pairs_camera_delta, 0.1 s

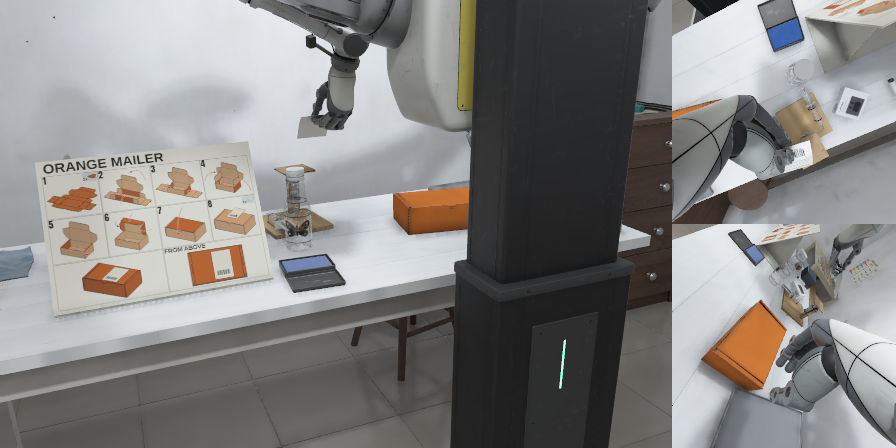R 389 -192 1542, 0 81 59, -99 9 -13, 31, tips 15 27 134, 25 74 136, 6 75 136, -11 75 132. L -47 -258 1456, -48 29 83, -26 -95 18, 0, tips 18 -45 131, 22 -56 132, 7 -58 134, -11 -71 131. Base. Camera 1263, -3 -95 -32

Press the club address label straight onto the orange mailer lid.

R: position x=+7 y=+10 z=+14 rotation rx=-6.1 ry=+0.0 rz=-0.9 grip=-1 thumb thumb_x=+0 thumb_y=+0 thumb_z=+0 middle middle_x=+0 middle_y=+0 middle_z=+0 | L: position x=+53 y=+6 z=+3 rotation rx=+0.7 ry=+1.0 rz=+1.8 thumb thumb_x=+5 thumb_y=-25 thumb_z=-13 index index_x=-1 index_y=+14 index_z=-7 middle middle_x=+0 middle_y=+6 middle_z=-2 ring ring_x=+0 ring_y=+0 ring_z=+0 | base forward=+0 left=+0 turn_left=+0.0
